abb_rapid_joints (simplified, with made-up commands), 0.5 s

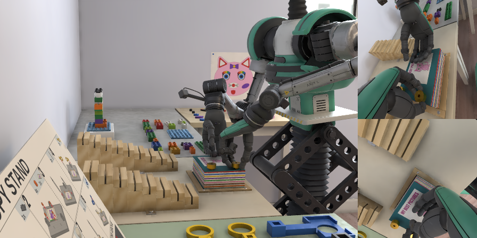R joints 21 4 -47 113 28 -89 153, 365 156 94, 14 93 -35, 0 -35 -94, 14, tips 15 32 124, 21 61 125, 4 62 125, -13 62 121, -28 64 110. L joints 79 101 -103 137 81 -31 -19, 317 254 73, 0 0 -100, -64 77 0, 20, tips 15 -30 125, 24 -66 126, 6 -65 126, -10 -40 66, -22 -39 59. Torso joints 245. Base. Camera 663 1334 391, -17 -97 -17, -99 17 1
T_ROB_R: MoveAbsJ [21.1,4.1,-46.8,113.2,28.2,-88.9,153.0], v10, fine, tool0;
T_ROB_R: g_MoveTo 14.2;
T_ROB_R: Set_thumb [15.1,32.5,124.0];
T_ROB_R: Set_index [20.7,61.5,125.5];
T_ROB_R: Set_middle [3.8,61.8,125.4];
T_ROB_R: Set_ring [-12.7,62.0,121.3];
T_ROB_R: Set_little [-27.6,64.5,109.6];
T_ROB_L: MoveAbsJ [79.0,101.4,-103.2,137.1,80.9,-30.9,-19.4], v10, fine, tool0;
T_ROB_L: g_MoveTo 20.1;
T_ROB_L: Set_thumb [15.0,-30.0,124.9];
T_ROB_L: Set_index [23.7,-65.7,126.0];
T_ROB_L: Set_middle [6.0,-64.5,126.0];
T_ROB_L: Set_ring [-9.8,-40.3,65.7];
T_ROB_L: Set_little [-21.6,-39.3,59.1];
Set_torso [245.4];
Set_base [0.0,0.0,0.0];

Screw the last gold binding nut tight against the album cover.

T_ROB_R: MoveAbsJ [20.4,4.6,-46.7,113.1,28.2,-87.9,152.6], v10, fine, tool0;
T_ROB_R: g_MoveTo 17.5;
T_ROB_R: Set_thumb [15.1,33.2,124.0];
T_ROB_R: Set_middle [4.1,69.3,126.1];
T_ROB_R: Set_ring [-12.7,61.8,121.3];
T_ROB_L: MoveAbsJ [78.3,101.9,-103.1,137.9,77.2,-29.6,-14.3], v10, fine, tool0;
T_ROB_L: g_MoveTo 0.9;
T_ROB_L: Set_thumb [18.8,-60.0,111.5];
T_ROB_L: Set_index [21.9,-49.2,120.1];
T_ROB_L: Set_middle [5.2,-48.2,118.2];
T_ROB_L: Set_ring [-9.8,-40.3,61.7];
T_ROB_L: Set_little [-20.6,-39.3,56.1];
